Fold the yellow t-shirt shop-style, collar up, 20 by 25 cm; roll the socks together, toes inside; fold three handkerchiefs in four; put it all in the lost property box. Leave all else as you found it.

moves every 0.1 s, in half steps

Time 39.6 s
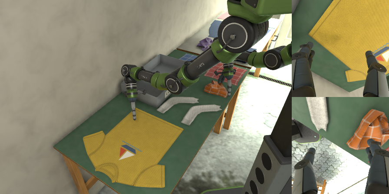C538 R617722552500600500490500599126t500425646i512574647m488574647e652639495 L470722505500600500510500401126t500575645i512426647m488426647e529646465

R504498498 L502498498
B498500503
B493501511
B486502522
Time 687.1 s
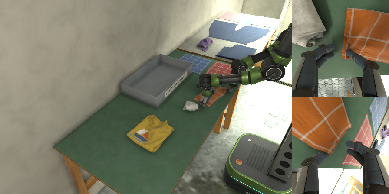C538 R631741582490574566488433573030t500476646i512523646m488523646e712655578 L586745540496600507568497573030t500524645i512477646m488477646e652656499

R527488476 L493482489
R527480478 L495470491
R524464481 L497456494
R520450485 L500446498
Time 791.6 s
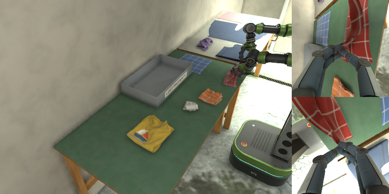C538 R674719636483597514448478583000t500498645i512503646m488505647e759656627 L647724600465562570556574463000t500508646i512495647m488496647e720649515

R491496511502498504500 L492496503498498498500
R481492523503496506500 L483494508494496497500
R470490534503496508500 L474492514491494495500
R467488539503496508500 L470492516491492495500
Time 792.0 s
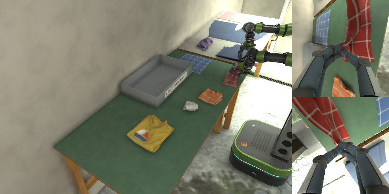C538 R672719638481597515447477582000t500498645i512503646m488505647e757656627 L646724601465563569557573463000t500508646i512495647m488496647e718650516

R467490539503496508500 L470494516491492493500
R468490536503496508500 L472494516491492495500
R468492532503496508500 L474494516491492495500
R470494532503496508500 L474494516491492495500
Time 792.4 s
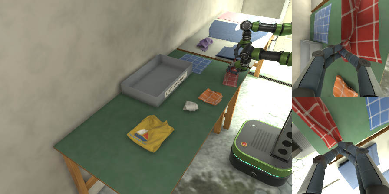C538 R666717645476596516446473580000t500498645i512503646m488505647e753656628 L640723603464568563562569461000t500508646i512495647m488496647e713652520

R469494528503496508500 L474496516491492495500
R469496528503496508500 L474496516491492493500
R469498526501496506500 L474498516491494493500
R469498524501496506500 L474498514491494493500
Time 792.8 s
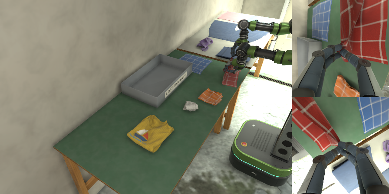C538 R660717650472594517446470578000t500498645i512503646m488505647e749655629 L636722606464573558566564461000t500508646i512495647m488496647e707653524

R469500522501496504500 L474498514493494495500
R471500522501496504500 L476500513493494495500
R471502522501496504500 L476502513493494495500
R473502522501496504500 L476502513491494493500
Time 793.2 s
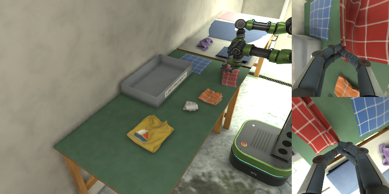C538 R655717654469594516445469577000t500498645i512503646m488505647e744655631 L631723608464576554569561461000t500508646i512495647m488496647e703655528

R472504520 L476502513491494493500
R472506520502496504500 L477504513491494493500
R472508518 L477506513493494493500
R474508517501496504500 L477506513493494493500
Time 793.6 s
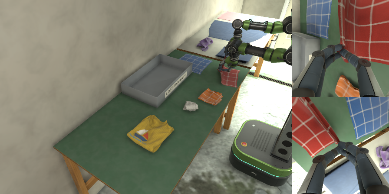C538 R650718657467593516444467576000t500498645i512503646m488505647e740654633 L627724611465580549573556460000t500508646i512495647m488496647e697656533

R474508516500496502500 L477506511493494493500
R476508515501496504500 L479506511493494495500
R483506510 L485506508
L492504503496496499500
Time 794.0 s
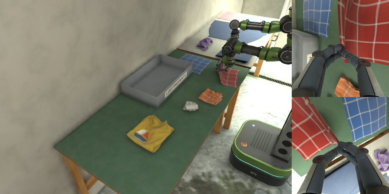C538 R646720660466593515443466575000t500498645i512503646m488505647e736653635 L623725613467583545576552461000t500508646i512495647m488496647e692656537

L498500500
hold
L502498500500500500500
L502498500
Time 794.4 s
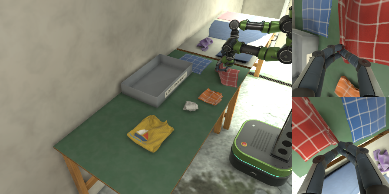C538 R645720660465592515443466575000t500498645i512503646m488505647e736653635 L623725613466583544576551461000t500508646i512495647m488496647e692656538

R507500495502498502500 L507500495502500502500
R517500490504496503500 L515500490504502503500
R528502482507496505500 L524500485505502505500
R536502479507496507500 L530500482507502507500
